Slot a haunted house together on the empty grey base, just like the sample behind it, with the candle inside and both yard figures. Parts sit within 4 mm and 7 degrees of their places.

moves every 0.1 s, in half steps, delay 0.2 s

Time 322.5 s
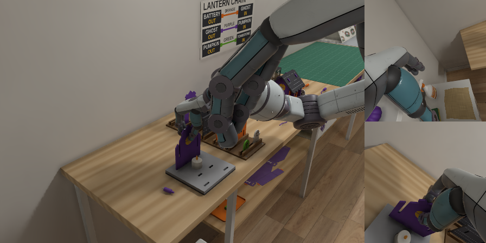C528 R503637476495600506421492561005t522544653i530570655m506568654e616633511 L530539311500600500594500467119t521514652i530370654m506370654e617558242

Rt500497500
R500494500
R500476500
R501454503
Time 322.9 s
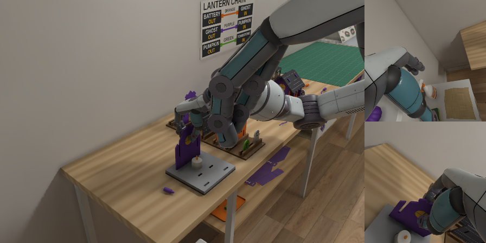C528 R503637476495600506421492561019t522538653i530577655m506577654e616633511 L530539311500600500594500467119t521514652i530370654m506370654e617558242

R509434510
R522428523
R546440538e517482540
R569462546501500503500e540498553
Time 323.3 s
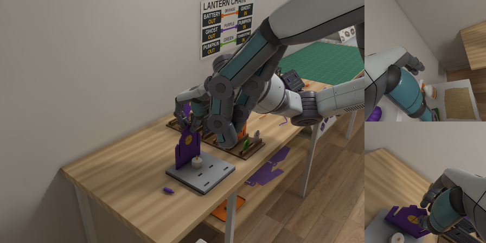C528 R505624479494600506421492561019t522538653i530577655m506577654e614628513 L530539310500600500594500467119t521514652i530370654m506370654e617558242

R588488537502502505500e559520550
R598512522504502506500e570534544
R601522514505502504500e575536542
R601526510505502504500e579534540
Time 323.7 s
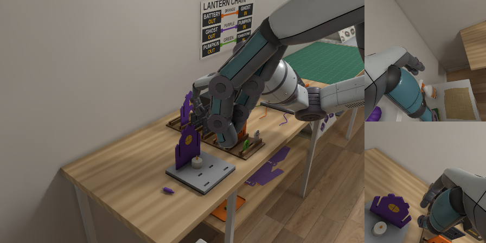C528 R520620486491599507422488561019t522538653i530577655m506577654e622630521 L530539311500600500594500467119t521514652i530370654m506370654e617558242

R601528510505502504500e582532537
R601528514505502504500e587528537
R596532525503502503500e594522540
R590536538e601516543
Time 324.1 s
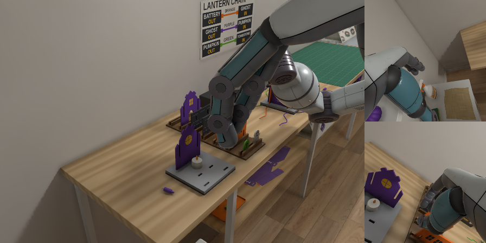C528 R542625489486598511423482562019t522538653i530577655m506577654e640637530 L530539311500600500594500467119t521514652i530370654m506370654e617558242

R581538549500500500500e607508546
R570538555e608498544
R559534555501500498500e601490539
R550530549e590486534
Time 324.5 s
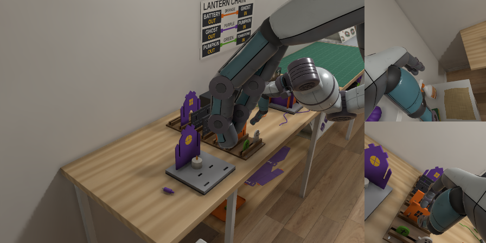C528 R561632498483598512424479562019t522538653i530577655m506577654e662641540 L530539311500600500594500467119t521514652i530370654m506370654e617558242

R543526541e575486527
R534520533e563486521
R524514524
R519510517
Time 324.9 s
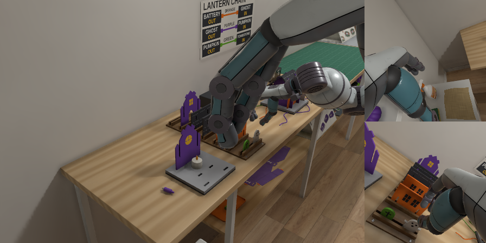C528 R572639508484598513424480562019t522538653i530577655m506577654e686638548 L530539311500600500594500467119t521514652i530370654m506370654e617558242

hold
hold
hold
hold
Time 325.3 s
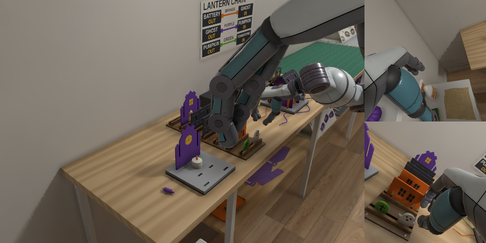C528 R574640511484598513424480562019t522538653i530577655m506577654e690636549 L531539311500600500594500467119t521514652i530370654m506370654e617558242

R491516491
R482534486
R481544485
R485544489
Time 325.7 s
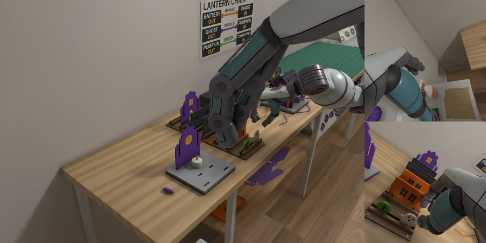C528 R573642509484598512424480562019t522538653i530577655m506577654e689637549 L531539311500600500594500467119t521514652i530370654m506370654e617558242

R494540493
R499528497
R500516500e506498501
R502506501
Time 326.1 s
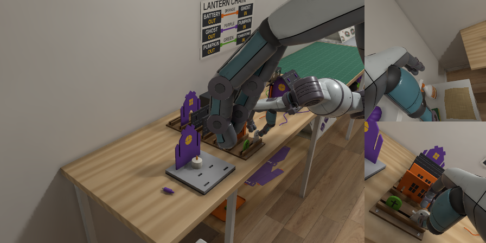C528 R571651507485598513424480562019t522538653i530577655m506577654e689642545 L530539311500600500594500467119t521514652i530370654m506370654e617558242

hold
hold
Ri500498500m500499500
Rt499503500i500495500m500496500
Ri500495500
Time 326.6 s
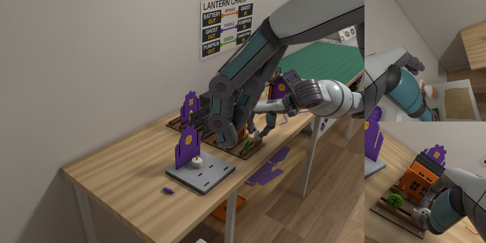C528 R571652507484598513424480562019t522538653i530577655m506577654e690641545 L530539311500600500594500467119t521514652i530370654m506370654e617558242

Rt500503501i500495500m500496500
Rt500503501i500495500m500496500
Rt500504500i500495500m500496500
Rt500505500i500494500m500495500
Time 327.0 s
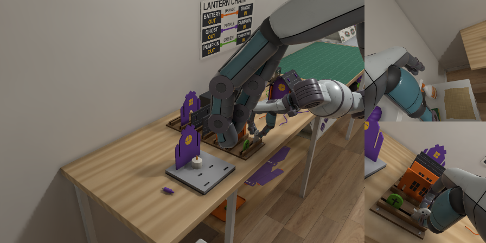C528 R571652507484598513424480562010t521541653i530571655m506572654e690641545 L530539311500600500594500467119t521514652i530370654m506370654e617558242

Rt500505500m500495500
Rt500500499i500499499m500495500
Rt501507497i500494497m500499499
Rt501515495i499490496m500498498
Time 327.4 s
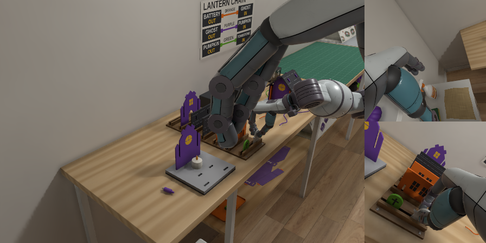C528 R571652507484598513424480562003t521545654i530567656m506568655e690641545 L530539311500600500594500467119t521514652i530370654m506370654e617558242

Rt502520493i499487495m500497497
R500496500
R500478500t502518494m501495498
R498456499
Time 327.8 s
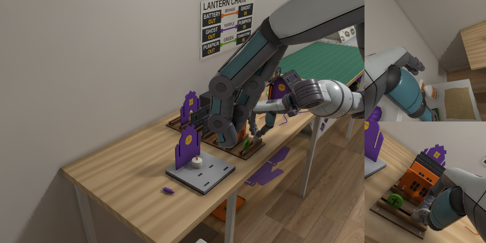C528 R571652507484598513424480562000t521546653i530566655m506567654e690641545 L530539311500600500594500467119t521514652i530370654m506370654e617558242

R494434495
R485422485e435488499
R463440460499502497500e405502482
R442468434e384518457
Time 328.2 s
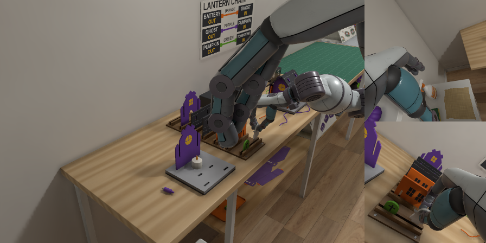C528 R570644507484598512424480562000t521546653i529566654m506567654e686640546 L531538311500600500594500467119t521514652i530370654m506370654e617558242

R430490421499500497500e383524443
R430502416497500497500e392520438
R430506416e400516435
R431504419498500499500e407510434
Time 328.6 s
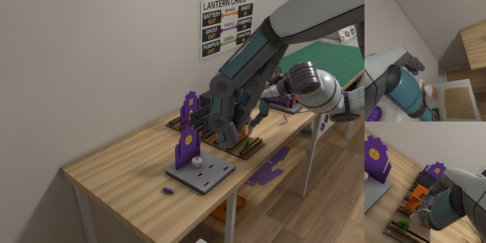C528 R559635495486598512424481563000t521546653i529566654m506567654e663643538 L530539311500600499594500467119t521514652i530370654m506370654e617558242

R432504417498498499500e413506435
R430504416498498499500e418502433
R429506418498500499500e422498430
R431506419498500499500e426496430
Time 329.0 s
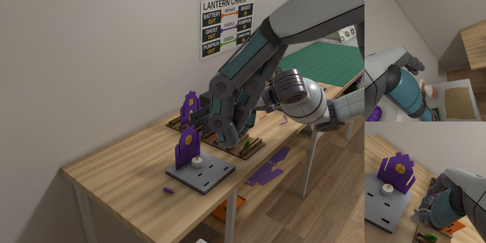C528 R544636477488599510424484563000t521546653i529566654m506567654e642645524 L530538311500600499594500467119t521514652i530370654m506370654e617557242

R433506420496500498500e433494430
R434506422e438490433
R440510429498498499500
R450520440
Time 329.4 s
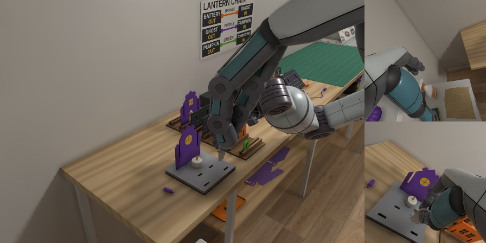C528 R527638457490599508424487563000t521546653i529566654m506567654e622643505 L530539311500600500594500467119t521514652i530370654m506370654e617557242

R469534462
R486544483
R495542496
R499532502
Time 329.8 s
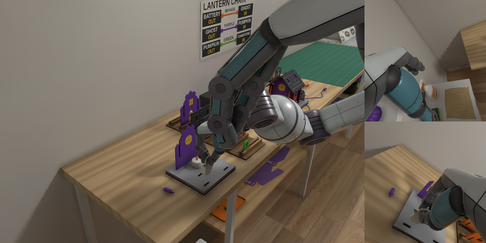C528 R518643445491599508423488563000t521546653i529566654m506567654e617644496 L530539310500600500594500467119t521514652i530370654m506370654e617558242

R501518503
hold
hold
Rt503517494m500494496
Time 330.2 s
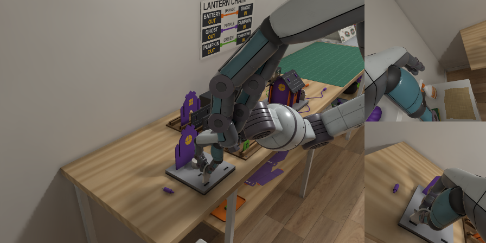C528 R518649445490599508423488563000t521546653i529566654m506567654e619646496 L530539311500600500594500467119t521514652i530370654m506370654e617558242

R500500500500502500500
R498502499501506498500e490492498
R498502499504508495500e485490493
R498504499
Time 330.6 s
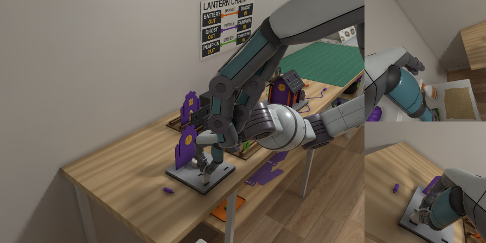C528 R518649445490599508424488563000t521546653i529566654m506567653e619646496 L530539311500600500594500467119t521514652i530370654m506370654e617558242

R498506499
R499508502
hold
R502504501
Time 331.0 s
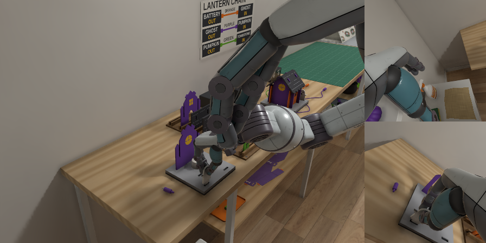C528 R517650445493599510426488566000t521546653i529566654m506567653e618645495 L530539311500600500594500467119t521514652i530370654m506370654e617558242

R500504500
hold
R500502500
R500502500
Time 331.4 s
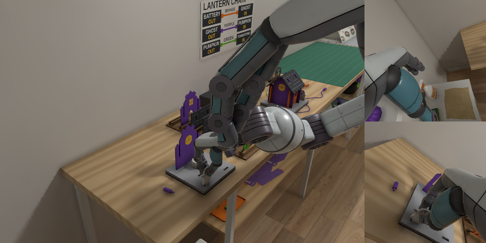C528 R517651445493599510426488566000t521546653i529566654m506567653e618646495 L530539311500600500594500467119t521514652i530370654m506370654e617558242

R500504500
R500506500
R500508500
R500500500m500495498
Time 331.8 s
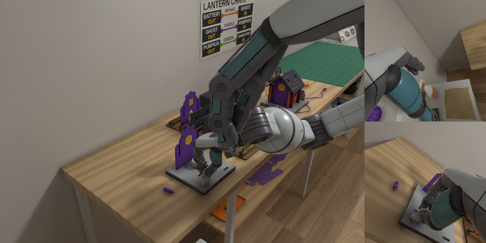C528 R517652445493599510426488566000t521546653i529566654m506567653e618646495 L530539311500600500594500467119t521514652i530370654m506370654e617558242

hold
hold
hold
hold
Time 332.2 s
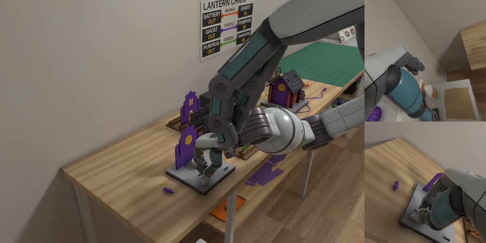C528 R517652445493599510426488566000t521546653i529566654m506567654e618646495 L530539311500600500594500467119t521514652i530370654m506370654e617558242

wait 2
R500500500500498500500
hold
R500502500
R500506500
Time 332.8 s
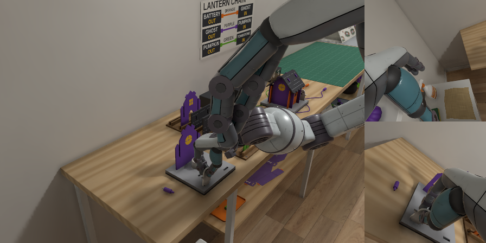C528 R517652445493599510425488565000t521546653i529566654m506567654e619646495 L530539311500600500594500467119t521514652i530370654m506370654e617558242

R500508500
R500508500
hold
hold
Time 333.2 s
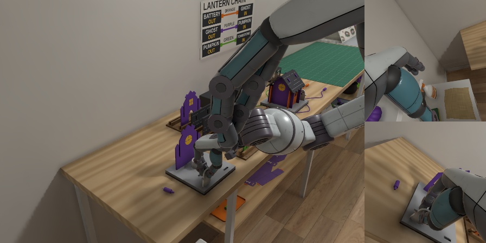C528 R517653445493599510425488565000t521546653i529566654m506567654e619647495 L530539311500600500594500467119t521514652i530370654m506370654e617558242

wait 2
Rt502511497i500493498m500497499
Rt500502500i500499500m500499500
Rt500499500i500501500m500501500
hold
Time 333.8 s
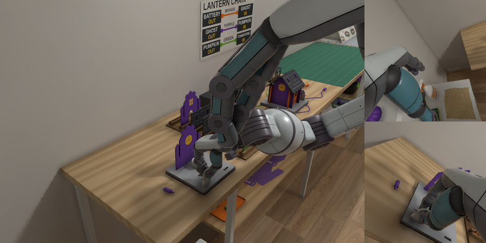C528 R517653445492599510425488565000t521546653i530566655m506567654e619647495 L530539311500600500594500467119t521514652i530370654m506370654e617558242

Rt500500499i500501499m500501499
Rt500499500m500501500
Rt500496500i500504500m500504500
Rt501492500i500510500m500507500
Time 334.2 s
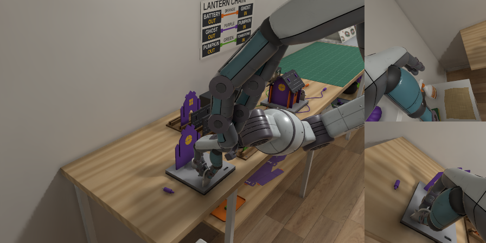C528 R517653445493599510425488565004t521544653i530568654m506569654e619647495 L530539311500600500594500467119t521514652i530370654m506370654e617558242

Rt501494500i500508500m500507500
Rt500498500
R500492500
R500474500
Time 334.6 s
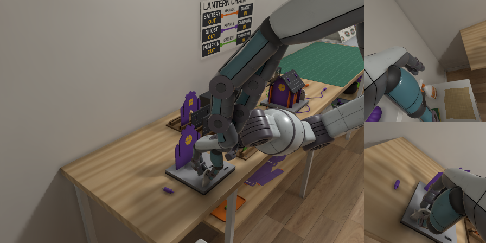C528 R517653445493599510425488565019t522538653i530577654m506576654e619647495 L530539311500600500594500467119t521514652i530370654m506370654e617558242

R507458508
R525452528
R543460550501498503500e524492550
R558478567503498503500e546502569
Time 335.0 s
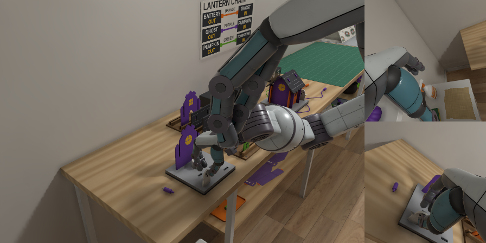C528 R518648446492599510425488565019t521538653i530577654m506577654e618645495 L530539311500600500594500467119t521514652i530370654m506370654e617558242

R566492578503498503500e563510574
R570500579503498503500e572512574
R570500579503500503500e579508573
R570500579501500503500e583504570
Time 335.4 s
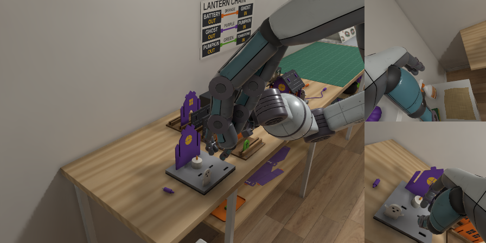C528 R529643459489599511424485564019t521538653i530577654m506577654e627646509 L530539311500600500594500467119t521514652i530370654m506370654e617558242

R568500579501498503500e587500570
R568504579503498503500e590498569
R562510572503500503500e590494562
R552526560501500503500
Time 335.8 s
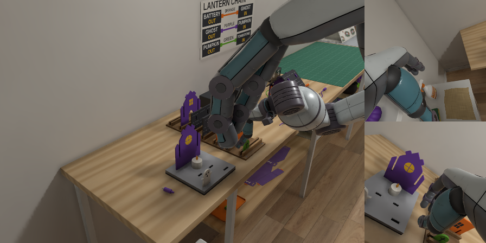C528 R546642479485598512424481562019t521538653i530577654m506577654e651647528 L530539311500600500594500467119t521514652i530370654m506370654e617558242

R538538548
R525546533
R513542521
R508536512
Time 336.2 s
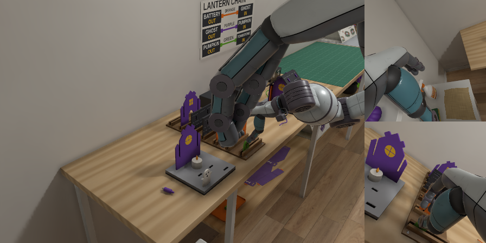C528 R556647490483598513424479562019t521538653i530577654m506577654e665646535 L531539311500600500594500467119t521514652i530370654m506370654e617558242

R507524510
R503510503
hold
hold
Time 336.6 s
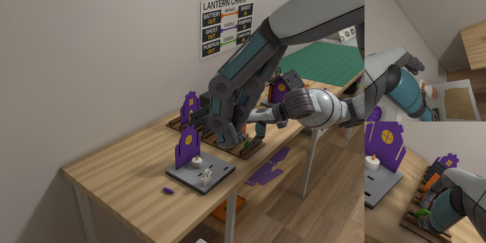C528 R558655493483598513424479562019t521538653i530577654m506577654e673647537 L530539311500600500594500467119t521514652i530370654m506370654e617558242

R500500500
Rt500502500i500498500m500498500
Rt500504500i500496500m500496500
Rt500504500
Rt500504500i500496500m500496500
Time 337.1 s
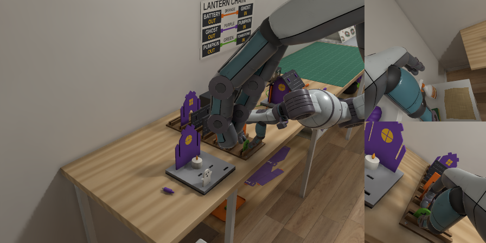C528 R558655493483598513424479562015t521540653i530575654m506575654e673647537 L530539311500600500594500467119t521514652i530370654m506370654e617558242

Rt500503500i500496500m500496500
Rt500503500i500496500m500496500
Rt500503500i500496500m500496500
Rt500504500i500495500m500496500
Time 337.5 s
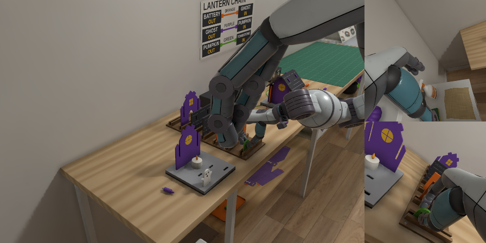C528 R558655493483598513424479562006t521544653i530570654m506570654e673647537 L530539311500600500594500467119t521514652i530370654m506370654e617558242

Rt500499500i500495500m500496500
Rt501505499i500497499m500500499
Rt501512496i500494497m500498499
Rt502520493i500491495m500497498
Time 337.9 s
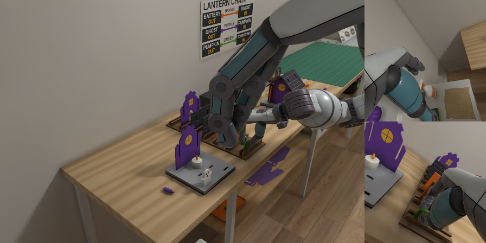C528 R558655493483598513424479562003t521544653i530567655m506567654e673647537 L530539311500600500594500467119t521514652i530370654m506370654e617558242

R500494500i499490495m501495497
R499476502i499488495m501494497e488490508
R494460495e472488505
R480454480i500488496e448494488
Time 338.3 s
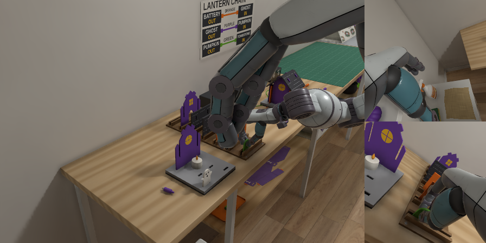C528 R559654493483598513424479562000t522548652i530568654m506568654e673647537 L530539311500600500594500467119t521514652i530370654m506370654e617558242

R465460460497500497500e428500470
R452478441496500494500e413506455
R441494430496500494500e409510444
R440502429496500494500e415510440
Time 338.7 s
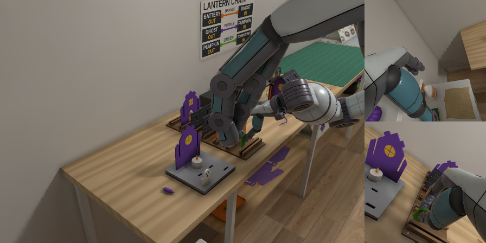C528 R552645486485598511424481562000t522547653i530567654m506568654e657646532 L531538311500600500594500467119t521514652i530370654m506370654e617558242

R446502434495500496500e427506443
R454504442495500496500
R462510452
R472520465498498499500
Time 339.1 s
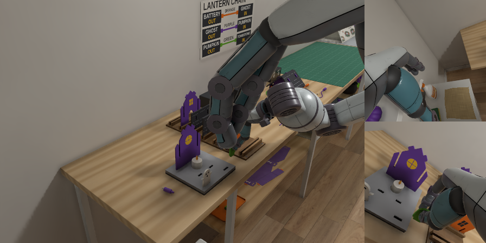C528 R540646471490599508423487563000t522547653i530567654m506568654e641648520 L530539311500600500594500467119t521514652i530370654m506370654e617558242

R483526479
R493526492
R498522499
hold
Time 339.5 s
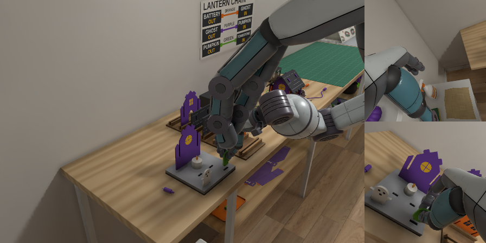C528 R536651466490599507423488563000t522547653i530567654m506568654e638650515 L530539311500600500594500467119t521514652i530370654m506370654e617558242

hold
hold
hold
R502500501500502500500
R502500501498506499500
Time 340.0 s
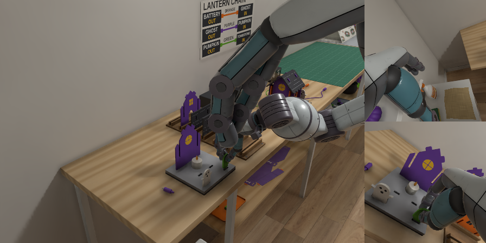C528 R536652466490599507423488563000t522547653i530567654m506568654e639651515 L530539311500600500594500467119t521514652i530370654m506370654e617558242

R502500501500508500500
R500504500
R500506500
R500506500
